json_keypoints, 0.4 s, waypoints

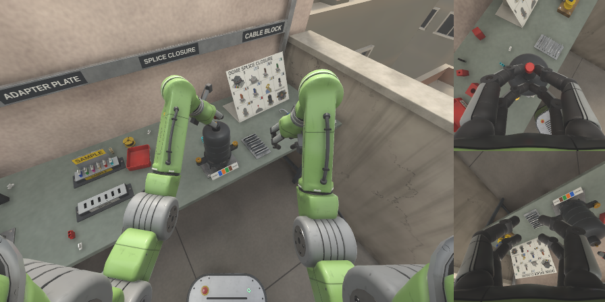R 520 -195 1137, 29 -1 -96, -1 100 -1, 30, tips 18 -23 146, 18 23 146, -18 23 146, -18 -23 146. L 651 53 1109, 48 -29 -83, -50 -86 1, 11, tips 18 13 147, 18 -13 147, -18 -6 146, -18 5 146. Base. Head 0 52. Camera 109 0 1615, 61 0 -79, 0 -100 0
{"right": {"points": [485.5, -193.8, 1251.4, 520.4, -219.6, 1136.8, 520.1, -169.6, 1136.3], "thumb": [18.2, -23.1, 146.5], "index": [18.4, 22.9, 146.5], "middle": [-18.4, 23.4, 146.3], "ring": [-18.4, -22.7, 146.2]}, "left": {"points": [593.1, 87.8, 1208.2, 642.9, 39.8, 1109.0, 658.5, 66.4, 1108.7], "thumb": [18.2, 13.3, 147.3], "index": [18.4, -13.5, 146.6], "middle": [-18.4, -6.4, 145.8], "ring": [-18.4, 5.3, 146.1]}, "base": [0.0, 0.0, 0.000], "head": [-0.001, 0.909]}

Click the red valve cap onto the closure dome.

{"right": {"points": [485.6, -193.6, 1251.4, 520.5, -219.7, 1136.8, 520.1, -169.3, 1136.3], "thumb": [18.2, -23.5, 146.4], "index": [18.4, 23.0, 146.4], "middle": [-18.4, 23.5, 146.2], "ring": [-18.4, -22.8, 146.2]}, "left": {"points": [592.4, 88.2, 1200.4, 645.1, 44.9, 1101.2, 655.2, 62.1, 1101.1], "thumb": [18.2, 5.7, 144.6], "index": [18.4, -3.4, 142.6], "middle": [-18.4, 0.9, 142.5], "ring": [-18.4, -2.2, 142.6]}, "base": [0.1, 0.0, 0.000]}
